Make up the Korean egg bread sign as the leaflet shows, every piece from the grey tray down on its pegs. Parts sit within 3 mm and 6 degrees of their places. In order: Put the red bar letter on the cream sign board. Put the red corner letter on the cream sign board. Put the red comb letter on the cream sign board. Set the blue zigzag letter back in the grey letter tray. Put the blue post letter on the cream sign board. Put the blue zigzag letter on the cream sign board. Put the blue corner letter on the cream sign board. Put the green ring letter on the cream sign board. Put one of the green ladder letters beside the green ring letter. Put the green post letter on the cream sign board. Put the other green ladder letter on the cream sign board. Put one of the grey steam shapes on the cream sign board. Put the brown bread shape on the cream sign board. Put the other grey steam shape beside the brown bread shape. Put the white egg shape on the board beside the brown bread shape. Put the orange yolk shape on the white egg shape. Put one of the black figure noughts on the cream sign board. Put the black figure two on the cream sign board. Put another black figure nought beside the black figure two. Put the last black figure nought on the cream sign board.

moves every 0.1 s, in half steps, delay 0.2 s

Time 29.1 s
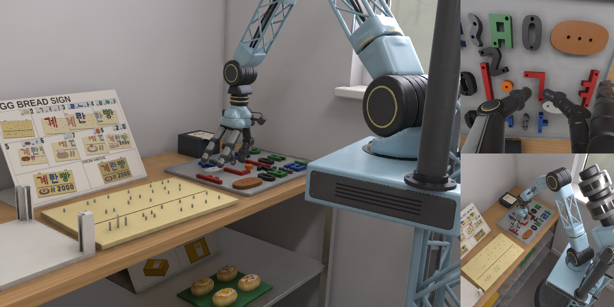C515 R510610653500600501436501423020t500477676i530619662m500520678r470625657e559449602

hold
hold
hold
R501512498499502502500
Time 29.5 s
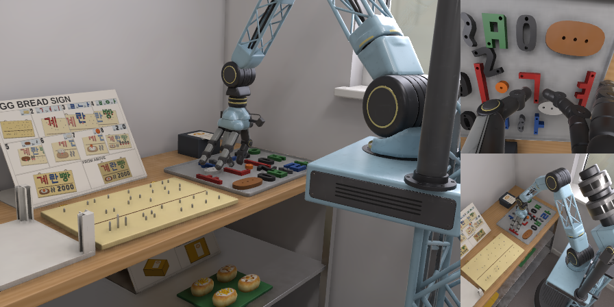C515 R510611652500600500436500423020t500477676i530619662m500520678r470625657e559449602

R503522499497502501500
R503532499
R500532500
R499526497
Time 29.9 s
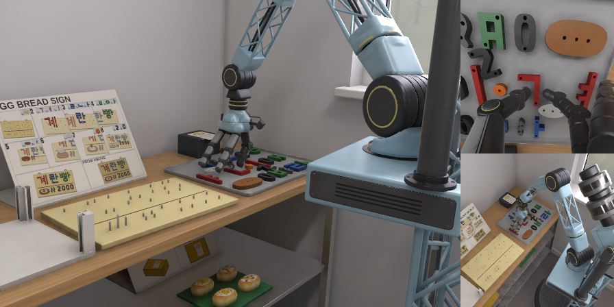C515 R510614652500600499435499424020t500477676i530619662m500520678r470625657e558451604

R501518498
R501512498
hold
hold
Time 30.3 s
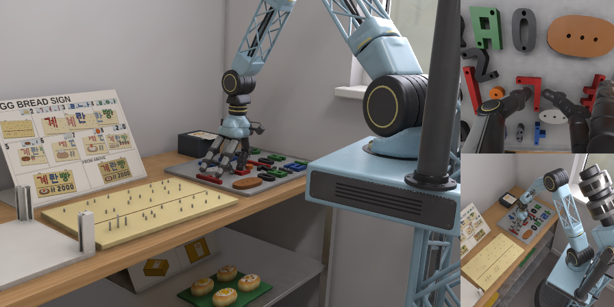C515 R510617652500600500435500424018t500479675i530619662m500520678r470625657e557453605

R499494497
R499478497
R500466500
R500466500
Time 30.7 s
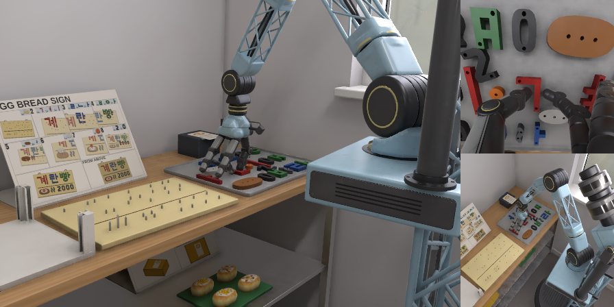C515 R510616652500600500435500424019t500477676i530619662m500520678r470625657e557452604

R499478502
hold
hold
hold
